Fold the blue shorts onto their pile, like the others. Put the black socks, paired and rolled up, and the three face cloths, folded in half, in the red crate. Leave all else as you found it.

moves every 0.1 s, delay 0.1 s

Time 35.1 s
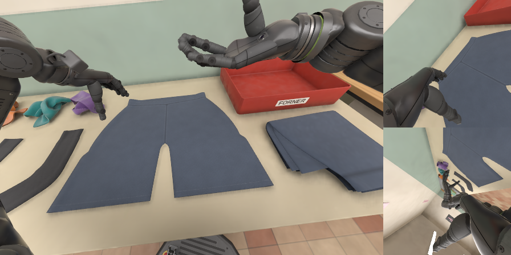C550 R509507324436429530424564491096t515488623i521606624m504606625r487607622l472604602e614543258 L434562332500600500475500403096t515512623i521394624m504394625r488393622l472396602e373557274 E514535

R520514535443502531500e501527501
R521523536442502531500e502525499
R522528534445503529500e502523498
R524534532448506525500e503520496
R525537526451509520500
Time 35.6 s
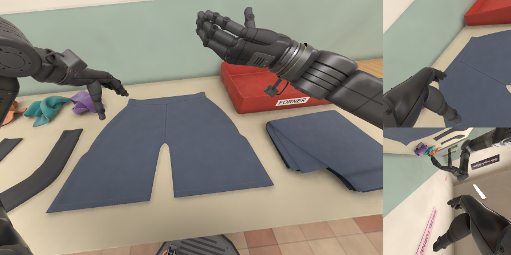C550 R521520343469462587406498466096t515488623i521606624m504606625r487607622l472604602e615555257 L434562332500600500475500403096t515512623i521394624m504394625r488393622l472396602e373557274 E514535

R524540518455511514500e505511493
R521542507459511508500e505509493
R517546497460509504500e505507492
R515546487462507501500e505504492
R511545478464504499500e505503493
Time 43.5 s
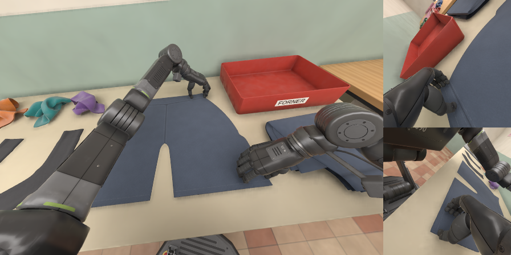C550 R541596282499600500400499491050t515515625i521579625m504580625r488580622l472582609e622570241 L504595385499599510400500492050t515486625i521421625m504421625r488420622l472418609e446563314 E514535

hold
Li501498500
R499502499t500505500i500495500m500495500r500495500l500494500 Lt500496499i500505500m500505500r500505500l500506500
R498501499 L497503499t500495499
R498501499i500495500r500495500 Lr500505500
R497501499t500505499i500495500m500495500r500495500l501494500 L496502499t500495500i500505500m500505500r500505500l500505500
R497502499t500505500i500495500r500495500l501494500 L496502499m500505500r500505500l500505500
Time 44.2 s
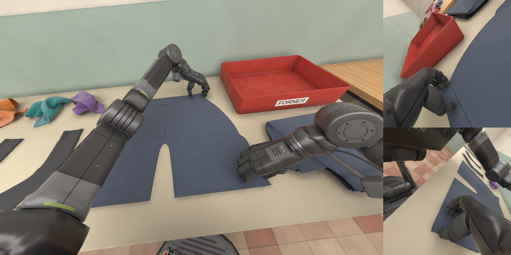C550 R541596282500600500400499491042t515518625i521575625m504576625r488575622l472576609e622570242 L503595385499599510400500492043t515483624i521424625m504426625r488425622l472424609e446563314 E514535

R497501499t500505500i500495500m500496500r500495500 L496503499t500496500i500505500m500505500r500505500l500505500
R498501499t500504500i500495500m500496500r500495500l500495500 L496503499t500496500i500505500m500505500r500505500l500505500
R498502499t500505500i500495500m500496500r500495500l500495500 L495503499t500495500m500505500r500505500l500505500
R497502499t500505500i500494500m500496500r500495500 L495503499i500505500m500505500r500505500l500505500
Rt500505500i500494500m500496500r500495500l500495500 L495503499t500495500i500505500m500505500r500505500l500505500
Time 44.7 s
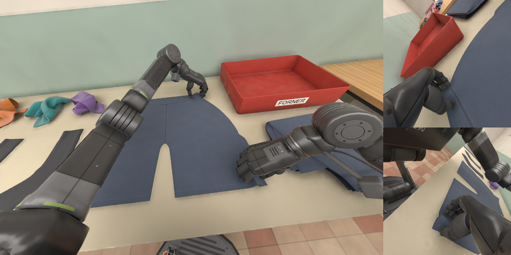C550 R539596282499600500400499491030t515524625i521568626m504569625r488566622l473566609e621570243 L502595385499599510400500492031t515477624i521430625m504433625r488434622l472433609e444564314 E514535

R498502499t500506500i500494500m500496501r500495500l500495500 L496503499t500495500i500505500m500505500r500505500l500505500
R498502498t500506500i500494500m500496501r500495500l500495500 L496503499t500495500i500505500m500505500r500505500l500505500
R497502498t500506500i500493500m500495500r500495500l500495500 L496503499t500495500i500505500m500505500r500505500l500505500
R497502499t500506500i500493500m500494500r500495500l500495500 L496504499t500494500i500505500m500506500r500505500l501505500
R498502499t500506500i500492500m500494500r500495500l500495500 L496504499t500494500i500506500m500506500r500505500l501505500
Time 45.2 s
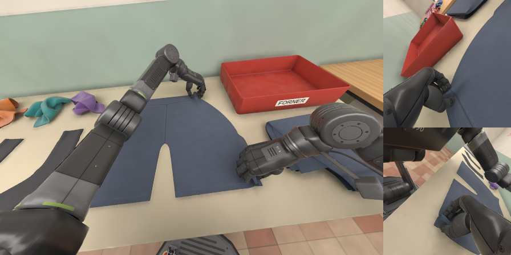C550 R538596282499600500400499491017t515531625i521562626m504563625r488559622l472560609e621570244 L501595385499599510400500492020t515473625i521436626m504439626r488440622l472440609e443564314 E514535

R498502499t500507499i500492499m500495500r500495500l500495500 L496503499t500494500i500506500m500506500r500505500l500505500
Rt500508499i500491499m500494500r500494500l500495500 Lt500493500i500506500m500506500r500505500l500505500
Rt500508499i500497498m500494499r500494500l500495500 Lt500493499i500507499m500506499r500505500l500505500
Ri500498499m500494500r500494500l500495500 Lt500492499i500507499m500507499r500505500l500505500
Rt501502499m500494499r500495499l500496500 Lt500492499i500507499m500507499r500506500l500504500
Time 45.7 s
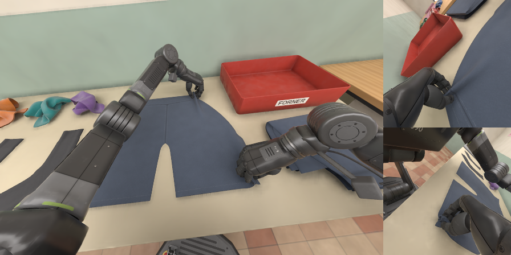C550 R537596282499600500400499491006t514535625i521556626m504556626r488552622l472552609e621570244 L500595384499599510400500492007t515467625i521444626m504447626r488448622l472448609e443564314 E514535

Rt501505499i500497499m500498499r500498499l500499500 L498503500t500497499
Rt502518494i500490497m500495497 Li500507499m500502499
Rt504531488i499485494m501493496 Lt500493498i500503499m500503498
Rt505538481i499480491m501490494 Lt501480495i499508497m500506497
Rt505535482m501490495 Lt503468488i498514493m501510495
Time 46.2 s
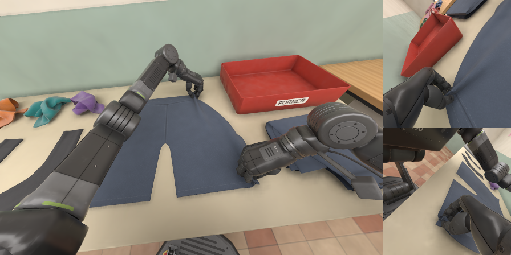C550 R537596282499600500400499491001t515540624i521555626m504556626r487550622l472550609e621570244 L500595385499599510400500492005t515468625i522447626m504449626r488453622l472451609e443564314 E514535

Lt504461482i498519491m501512494
Rm501489495
hold
Li499520491m504512494
R500501499 L499502500
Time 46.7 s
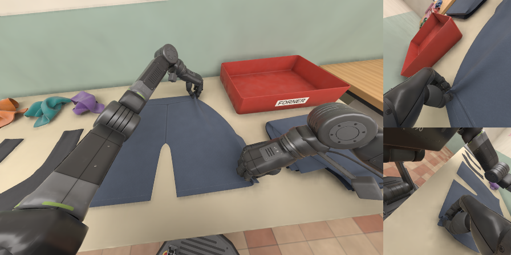C550 R537596282499600500400499491000t512541624i516555625m504556626r487550622l472550609e621570244 L500595385499599510400500492001t515464625i520446626m501449626r488453622l472451609e443564314 E514535

R499496499 L498500500t504464482
R497489498 L498498499t503464482
R495483498 L497496498
R493480498 L496493498
R491478498 L496491498
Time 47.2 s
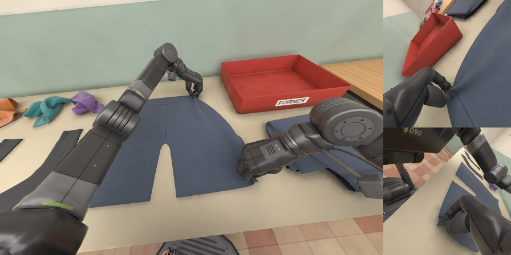C550 R536590281500600500400500491000t512541624i517555625m504556626r487550622l472550609e620568247 L499594384499600510400500492001t517463625i523446626m508448627r488453622l472451609e442564313 E514535

R491478499500501499500 L496489498
R490476499 L496489498
R488474498 L496489499501499500500
R486474498 L495488498
R485474498 L494488498
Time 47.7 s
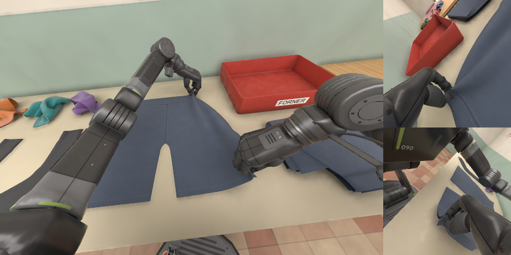C550 R530578281500600500400500492000t512541624i517555625m504556626r487550622l472550609e616562254 L497589384499599511400500491001t517463625i523446626m508448627r488453622l472451609e440562314 E514535

R483473498 L494488498
R481473497 L494488499
R480474497 L493488498
R479476497e485481517 L493488498
R478477497e484480516 L493488498
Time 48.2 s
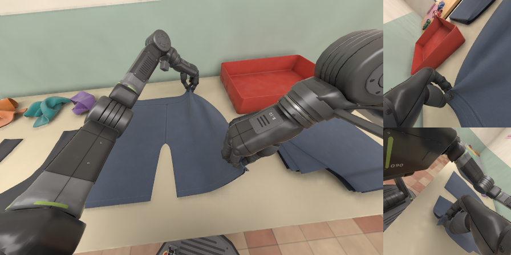C550 R520564280501600500400501492000t512541624i517555625m504556626r487550622l472550609e608552264 L493583383499599511400500491001t517463625i523446626m508448627r488453622l472451609e438560314 E514535

R478479496 L493489498
R478480497 L493489498
R478482497 L493491498
R479485497 L493491498
R480486497 L493492498
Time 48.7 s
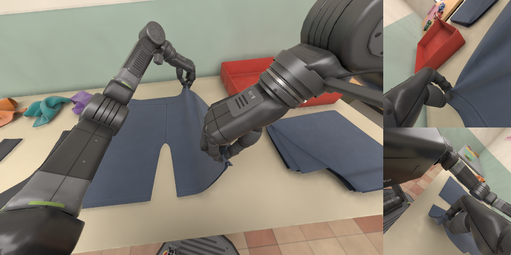C550 R510555279501600500400501492000t512541624i517555625m504556626r487550622l472550609e599544271 L490578383499599511400500491001t517463625i523446626m508448627r488453622l472451609e436557314 E514535

R481488497 L494492498
R482489497 L494493498
R484491497 L494494498
R487492498 L495495498
R492495498
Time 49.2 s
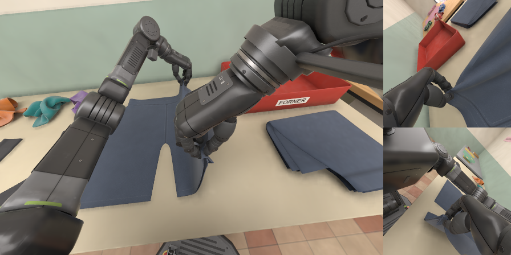C550 R500550278501600500400501492000t512541624i517555625m504556626r487550622l472550609e591538275 L487575383499599511400500491001t517463625i523446626m508448627r488453622l472451609e435556314 E514535

hold
hold
hold
hold
hold
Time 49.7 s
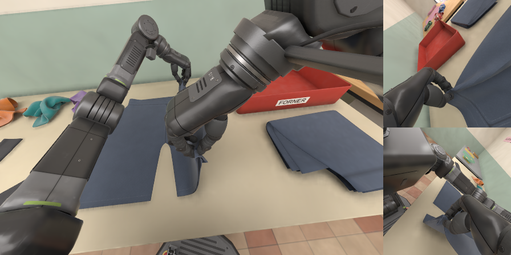C550 R499550278501600500400501492000t512541624i517555625m504556626r487550622l472550609e590538276 L487575383499599511400500491001t517463625i523446626m508448627r488453622l472451609e434556314 E514535

L501498498
hold
L501498498
hold
hold
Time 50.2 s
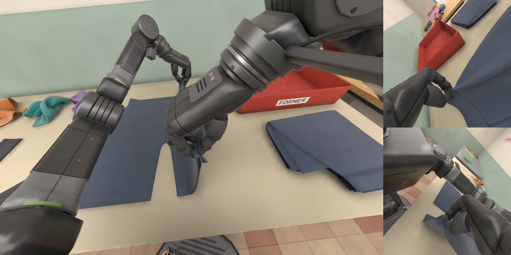C550 R499550278500600500400500492000t512541624i517555625m504556626r487550622l472550609e590538276 L487575382499599511400500491001t517463625i523446626m508448627r488453622l472451609e434556314 E514535

hold
B500501500
B497508500
B493520500
B488533500
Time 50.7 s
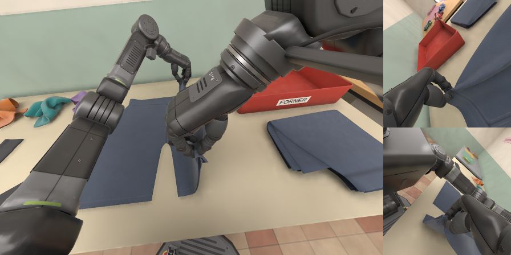C550 R499549278500600500400500492000t512541624i517555625m504556626r487550622l472550609e590538276 L486574382498599511400499491001t517463625i523446626m508448627r488453622l472451609e434556314 E514535

L494499498500500499500 B484544500
L496499498 B482552500
B481554499
B481553499
B483548500
